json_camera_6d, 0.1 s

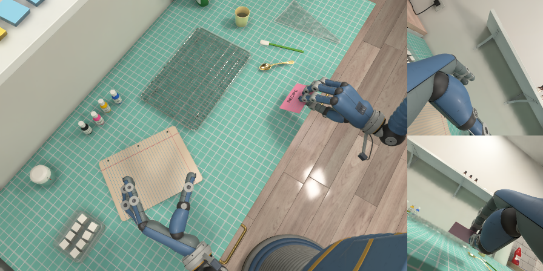R 389 -136 1147, -69 -26 67, -45 -57 -68, 0, tips 27 65 196, 37 89 199, 7 88 199, -22 83 193. L -129 135 890, -7 -96 27, 100 -7 2, 154, tips 26 17 196, 37 -167 199, 7 -168 200, -22 -169 194. Camera 2073, -4 -37 -93
{"right": {"position": [0.389, -0.136, 1.147], "rotation": [-0.561, 0.778, -0.283, -0.451, -0.574, -0.683], "gripper": 0.000, "thumb": [0.027, 0.065, 0.196], "index": [0.037, 0.089, 0.199], "middle": [0.007, 0.088, 0.199], "ring": [-0.022, 0.083, 0.193]}, "left": {"position": [-0.129, 0.135, 0.890], "rotation": [0.005, -0.270, -0.963, 0.997, -0.069, 0.024], "gripper": 0.154, "thumb": [0.026, 0.017, 0.196], "index": [0.037, -0.167, 0.199], "middle": [0.007, -0.168, 0.200], "ring": [-0.022, -0.169, 0.194]}}

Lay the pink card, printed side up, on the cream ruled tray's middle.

{"right": {"position": [0.383, -0.133, 1.146], "rotation": [-0.554, 0.782, -0.285, -0.454, -0.571, -0.685], "gripper": 0.000, "thumb": [0.028, 0.072, 0.194], "index": [0.037, 0.083, 0.197], "middle": [0.007, 0.085, 0.197], "ring": [-0.022, 0.083, 0.192]}, "left": {"position": [-0.129, 0.135, 0.890], "rotation": [0.005, -0.269, -0.963, 0.997, -0.069, 0.024], "gripper": 0.154, "thumb": [0.026, 0.017, 0.196], "index": [0.037, -0.167, 0.199], "middle": [0.007, -0.168, 0.200], "ring": [-0.022, -0.169, 0.194]}}
